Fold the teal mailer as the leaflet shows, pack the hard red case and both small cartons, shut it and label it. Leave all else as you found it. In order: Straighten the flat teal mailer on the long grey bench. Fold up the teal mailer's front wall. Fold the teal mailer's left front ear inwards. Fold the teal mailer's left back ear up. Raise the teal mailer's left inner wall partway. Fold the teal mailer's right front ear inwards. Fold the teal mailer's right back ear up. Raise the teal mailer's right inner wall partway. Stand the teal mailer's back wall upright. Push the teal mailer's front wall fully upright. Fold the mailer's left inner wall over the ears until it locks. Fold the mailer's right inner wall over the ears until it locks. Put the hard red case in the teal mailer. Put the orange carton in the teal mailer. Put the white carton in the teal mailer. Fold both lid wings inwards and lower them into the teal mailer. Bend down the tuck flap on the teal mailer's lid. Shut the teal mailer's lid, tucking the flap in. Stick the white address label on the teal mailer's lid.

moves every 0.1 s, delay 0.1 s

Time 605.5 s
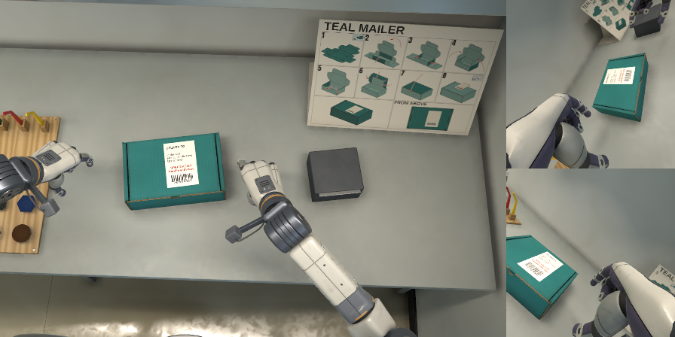C570 R493806350481594529471466590047t515504625i515589625m506543574r490540566l478539559e564791256 L400795349500600500439499421047t515496625i515410626m506457574r490460566l478461560e323777285

hold
hold
hold
hold
hold
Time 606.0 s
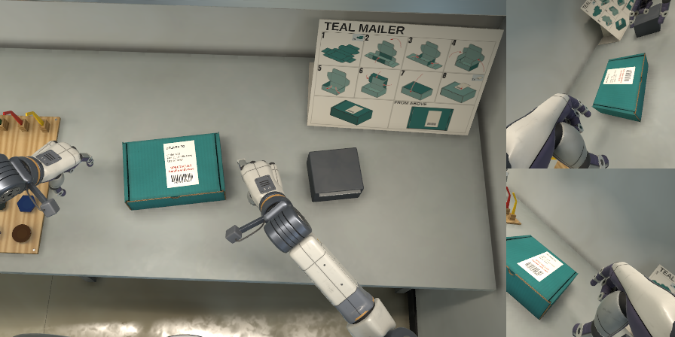C570 R493806350481594529471466590047t515504625i515589625m506543574r490540566l478539559e564791256 L400795349500600500439499421047t515496625i515410626m506457574r490460566l478461560e323777285

done
